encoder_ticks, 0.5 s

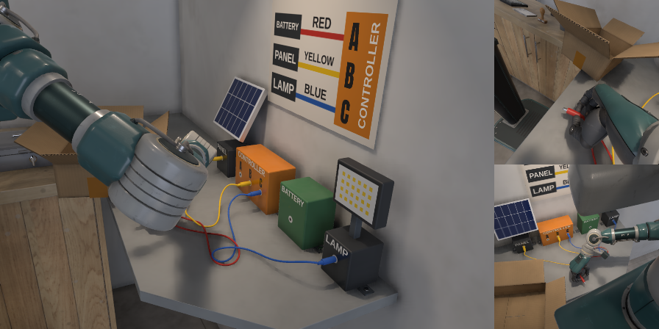R joints 48 52 -81 112 -84 58 139, 310 -61 935, -33 -2 -94, -6 100 0, 0, tips 17 36 105, 19 56 108, 6 44 63, -10 41 57, -21 40 52. Torso joints 843. Base. Camera 88 -869 1410, 48 79 -38, 86 -51 3
2595,2642,1130,3322,1096,2711,3632,0,17,36,105,19,56,108,6,44,63,-10,41,57,-21,40,52,843,0,0,2048

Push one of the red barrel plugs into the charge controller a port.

2703,2468,1125,3124,1178,2966,3361,0,21,54,94,23,38,95,6,45,62,-11,42,57,-22,42,51,843,0,0,2048
